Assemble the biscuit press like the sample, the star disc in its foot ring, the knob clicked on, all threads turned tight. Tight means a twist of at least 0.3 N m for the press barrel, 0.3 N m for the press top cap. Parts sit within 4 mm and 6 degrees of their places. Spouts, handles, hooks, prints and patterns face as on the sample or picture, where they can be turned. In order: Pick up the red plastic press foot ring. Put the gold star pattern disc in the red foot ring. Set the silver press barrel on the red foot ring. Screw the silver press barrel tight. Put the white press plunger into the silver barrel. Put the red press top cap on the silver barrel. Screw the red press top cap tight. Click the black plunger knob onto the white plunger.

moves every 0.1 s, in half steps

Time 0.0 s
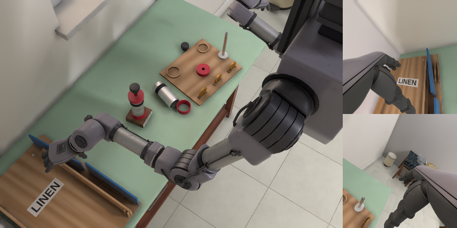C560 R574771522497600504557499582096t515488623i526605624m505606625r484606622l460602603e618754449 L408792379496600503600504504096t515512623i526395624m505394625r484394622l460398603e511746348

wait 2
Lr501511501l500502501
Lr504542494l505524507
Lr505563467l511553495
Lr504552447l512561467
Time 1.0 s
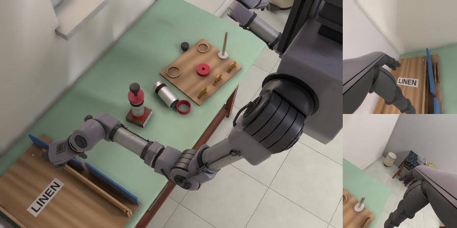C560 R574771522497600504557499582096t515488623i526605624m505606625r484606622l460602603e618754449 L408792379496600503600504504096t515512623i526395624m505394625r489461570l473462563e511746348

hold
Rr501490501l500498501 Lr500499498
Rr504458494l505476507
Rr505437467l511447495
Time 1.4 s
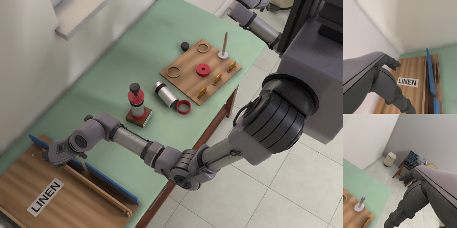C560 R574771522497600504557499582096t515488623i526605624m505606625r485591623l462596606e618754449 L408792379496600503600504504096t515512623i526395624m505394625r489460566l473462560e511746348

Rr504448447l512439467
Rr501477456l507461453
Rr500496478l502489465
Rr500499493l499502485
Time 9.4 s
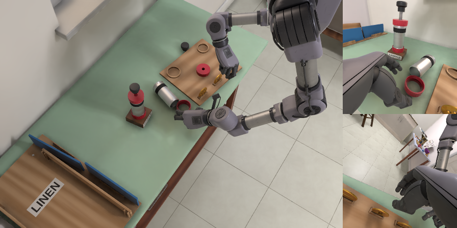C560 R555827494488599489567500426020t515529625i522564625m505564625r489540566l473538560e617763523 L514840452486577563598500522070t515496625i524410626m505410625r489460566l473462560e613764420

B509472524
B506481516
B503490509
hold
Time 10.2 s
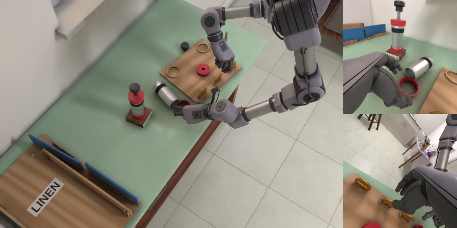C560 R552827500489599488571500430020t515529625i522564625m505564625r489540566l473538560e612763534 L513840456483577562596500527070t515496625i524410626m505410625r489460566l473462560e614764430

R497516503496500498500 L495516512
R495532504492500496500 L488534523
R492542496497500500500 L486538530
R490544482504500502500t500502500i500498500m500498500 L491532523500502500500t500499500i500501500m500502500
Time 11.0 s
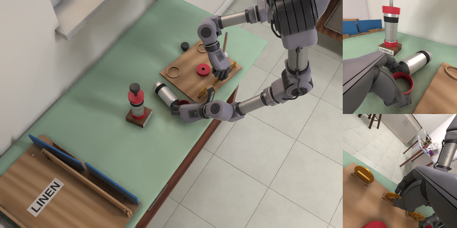C560 R550839498489599489571500430010t515534625i522559625m505559625r489540566l473538560e607765533 L510850463483577562597500526062t515492625i524414626m505415625r489460566l473462560e606767438

Rt500505500i500495500m500495500 Lt500496500i500504500m500505500
R500500500t500505500i499495500m500494500 Lt500501500i500505500m500500501
Rt500505500i499494500m500494500 Li500505500m500499500
Rt500506498i500497499m500497498l500500499 Li500505500
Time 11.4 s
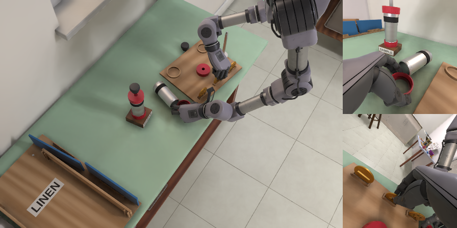C560 R550839498489599489571500430001t515538625i521554626m505554626r489540566l473538560e607765533 L510850463483577562596500526059t515492625i524419626m505417626r489460566l473462560e606767438

Rt502519492i499491496m500492495r500500498l500500498 Lt500494500i500502500m500503499
Rt504531484i499486492m500487491r500500497l500500497 Lt501479498i499507499m500510498r500500498l500500498
R500498500t505533482i499483492m500485491 L501498502t502466494i499514498m500516497r500500497
R500488500m500484491r500500497l500500498 L500490500t503463492i499517497m500517496l500500497
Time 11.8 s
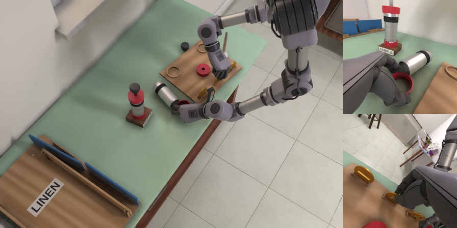C560 R550839498489599489571500430000t515541624i521554625m505553625r489540564l473538557e607765533 L510849463483577562597500526055t515489624i523420625m505419625r489460564l473462558e606767438

R498476501i499482492r500500497l500500498 L502480499t503463491i498520496m500520495r500500497
R490462503498506501500l500500498 L506466495503502500500r500500497l500500498
R478454508496514498500t505531484r500500497l500500498 L515458493508502501500l500500498
R453448516493528495500 L528456492517506501500r500500497l500500498
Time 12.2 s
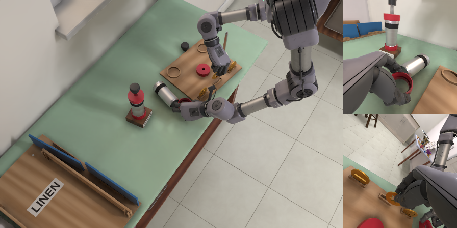C560 R547831498489599488568499426000t515542623i521555626m505553625r489540560l473538555e608765534 L512843462483575564597500526054t514489624i523421625m505419625r489460561l473462556e610765435

R430446523491542492500i498481491r500501497l500501498 L536464499524510501500
R411444518489550491500 L525470521529512504500t504463491r500499497l500499498
R409448507492550491500 L506476547531514508500
R414454492499544493500r500501498l500501498 L484480574529516507500
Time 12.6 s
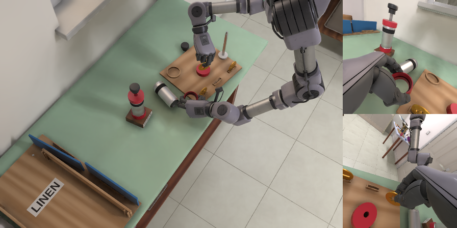C560 R531820502491598485539490409000t515542624i521554625m505553625r488541557l473539553e599769543 L517836467488561578599498517054t514489624i523421625m505419625r488459558l473462553e613764434

R428458477505538493500 L466482589526516506500r500499498l500499498
R430458470505536493500 L460482595528518505500
R424456473505538493500 L458480596532522504500
R418454478504542492500 L458474580541524502500
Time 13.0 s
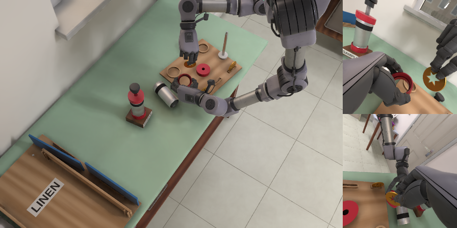C560 R515811497493599491512492401000t515542624i521554625m505553625r488542556l472539551e589770538 L510831487497542591600500503054t514489624i523421625m505419625r488458556l472461551e600768443

R420456484501542492500 L460472558547522502500
R440468491496534493500 L467472538544520499500
R460486500498524494500 L471476527540518498500
R479500503497514497500 L480482520532514494500
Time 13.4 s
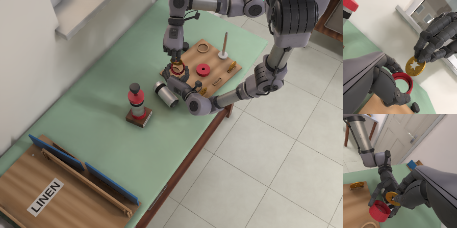C560 R502804495497600492486492401000t515542624i521554625m505553625r488542556l472539551e580770536 L503824498511511599599501488054t514489624i523421625m505419625r488458556l472461551e581770445

R490504503 L485486513522510495500
R498506501500502500500 L494492508513506497500
L498496504504502499500
L500500500
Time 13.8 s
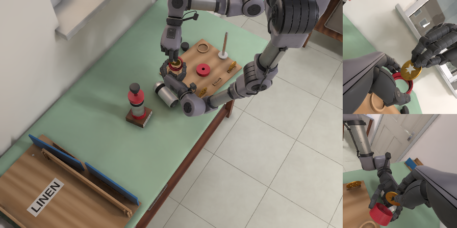C560 R500805495497600492483491402000t515542624i521554625m505553625r488542556l472539551e579770537 L501821500516500599599500484054t514489624i523421625m505419625r488458556l472461551e573770445

hold
R501502502498498501500
R501518507493490498500
R500534513489484496500
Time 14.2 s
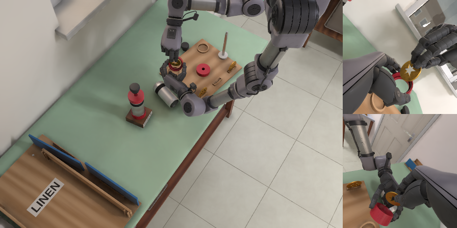C560 R501806495497599490486489402000t515542624i521554625m505553625r488542556l472539551e579771538 L501822499516500599599500484054t514489624i523421625m505419625r488458556l472461551e574770445

R500540516489484496500
R500536513493488498500t505530484i498480490r500501500l500501499
R502528509496494498500
R501518507t503524489i499485493m500488493
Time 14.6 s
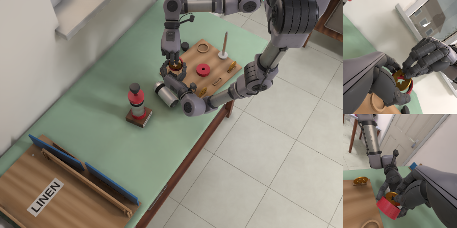C560 R501814498501599484495484401000t515542624i521554625m505553625r488543556l472540551e576771543 L501822500516500599599500484054t514489624i523421625m505419625r488458556l472461551e574770445

R501508504t501508497i500495498m500496498l500500501
Rt500499500i500501500m500501500r500499500l500499501
Lt505463491r500499500l500499499
Ri500501500m500501500
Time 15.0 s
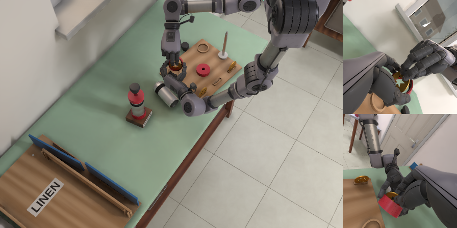C560 R501815498501599483495484402001t515539624i521556626m505554625r488542556l472540551e576771544 L501822500516500599599500484054t515489624i523421625m505419625r488458556l472460551e574770445

Rt500500499i500501500
Rt500498500i500503500m500503500
Rt500494500i501506500m500506500r500499503l500499502
Rt500494501i500504500r500499505l500499504
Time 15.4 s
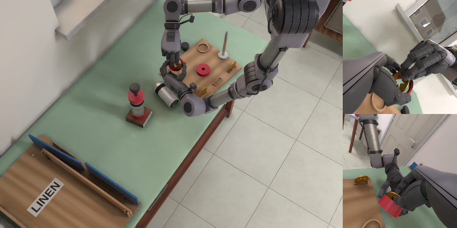C560 R501815498501599484495484401005t515538624i521559626m505557625r488542556l472539552e576771544 L501822500516500599599500484054t516489625i523421625m505419625r488457556l472460550e574770445

Rr500498506l500498505
Rt500495501m500501500r500499506l500499505
R499490498r500499505l500499504
R499478498t499495501
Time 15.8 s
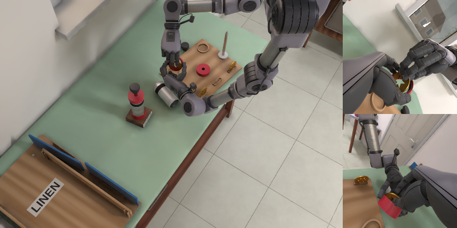C560 R501814498501599484495484401012t515534624i522561626m505561625r489540564l473537558e576771544 L501822500516500599599500484054t516489625i523421625m505419625r488457556l472460550e574770445

R499466498r500500502
R499464498t500499500
R499474498t500502500
R499490498
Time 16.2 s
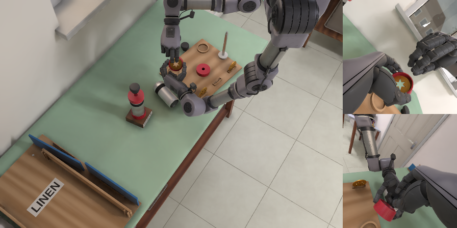C560 R501808498501599484495484401015t515531625i522561626m505561625r489540566l473537559e575771543 L501822500516500599599500484054t516489625i523421625m505419625r488457556l472460550e574770445

hold
hold
R494508500497506497500t500499500m500501500 L509504482491508505500
R487518498495512494500t500496500i500504500m500504500 L516510463482516510500
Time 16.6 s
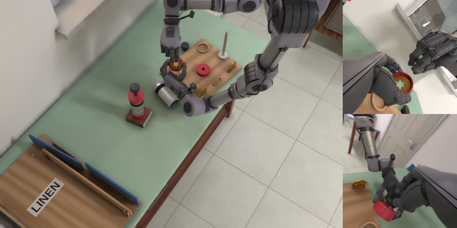C560 R501808498501599483493483402013t515533625i522561626m505561625r489540566l473537559e575771543 L502822499518503598598501482054t516489625i523421625m505419625r488457556l472460550e574770444

R480528496489520491500t500492500i501507500m500508500 L522514442475522514500
R476532497487526488500t500490500i501510500m500510500 L523514438469528516500
R475538498484532485500t500489500i501511500m500511500 L523512441463530518500t502463491
R471544496483534483500t500488500i501511500m500511500 L518508450462532520500
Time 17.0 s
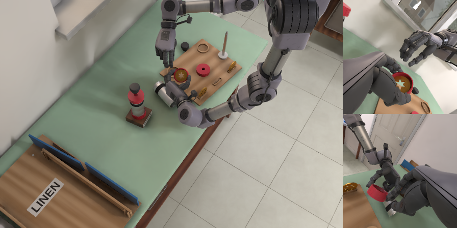C560 R496815497506596473473476407033t515523625i523571626m505571625r489540566l473537559e573771545 L507826486534528590593506463054t516489625i523421625m505419625r488457556l472460550e576771433

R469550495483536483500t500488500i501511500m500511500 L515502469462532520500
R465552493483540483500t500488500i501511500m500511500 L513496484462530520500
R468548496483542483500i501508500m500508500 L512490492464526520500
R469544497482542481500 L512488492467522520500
